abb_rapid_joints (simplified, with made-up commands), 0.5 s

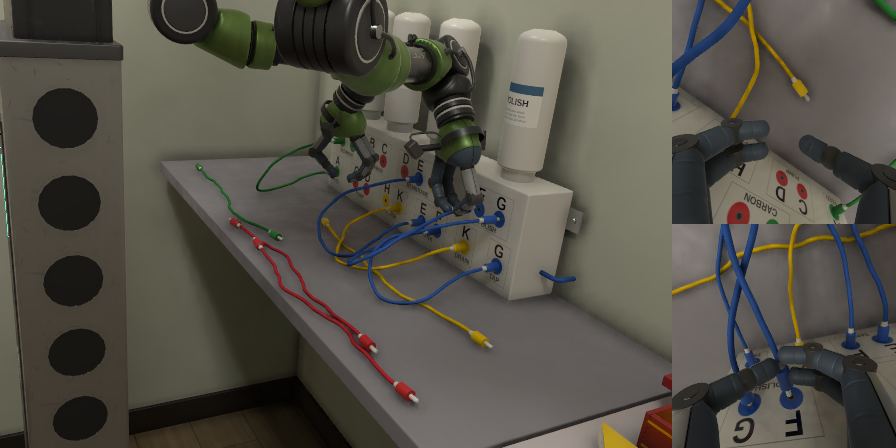R joints -32 8 79 -35 -107 -52, 461 -64 115, 12 -1 -99, 12 99 1, 3, tips 0 -13 129, 12 3 131, -12 11 131. L joints -10 -4 89 -29 -107 -47, 411 218 93, 11 -1 -99, -57 82 -7, 26, tips 0 22 129, 12 -21 130, -12 -21 131. Torso joints 821. Base. Camera -192 -847 436, 46 82 -34, 88 -46 9
T_ROB_R: MoveAbsJ [-32.4,7.9,78.6,-35.1,-106.6,-52.2], v10, fine, tool0;
T_ROB_R: g_MoveTo 2.8;
T_ROB_R: Set_thumb [0.0,-12.9,129.2];
T_ROB_R: Set_index [11.5,3.3,130.5];
T_ROB_R: Set_middle [-11.5,10.6,130.7];
T_ROB_L: MoveAbsJ [-9.7,-4.0,89.2,-28.9,-107.2,-47.0], v10, fine, tool0;
T_ROB_L: g_MoveTo 26.3;
T_ROB_L: Set_thumb [0.0,22.2,129.5];
T_ROB_L: Set_index [11.5,-21.2,130.4];
T_ROB_L: Set_middle [-11.5,-21.2,130.9];
Set_torso [821.4];
Set_base [0.0,0.0,0.0];

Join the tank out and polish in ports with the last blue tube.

T_ROB_R: MoveAbsJ [-31.4,9.9,75.6,-35.2,-105.2,-52.4], v30, fine, tool0;
T_ROB_R: g_MoveTo 0.0;
T_ROB_R: Set_thumb [0.0,-6.7,125.2];
T_ROB_R: Set_index [11.5,-1.5,127.7];
T_ROB_R: Set_middle [-11.5,6.7,128.3];
T_ROB_L: g_MoveTo 26.8;
T_ROB_L: Set_thumb [0.0,23.0,129.4];
T_ROB_L: Set_index [11.5,-21.0,130.4];
T_ROB_L: Set_middle [-11.5,-21.2,130.7];
Set_base [-0.1,0.0,0.0];
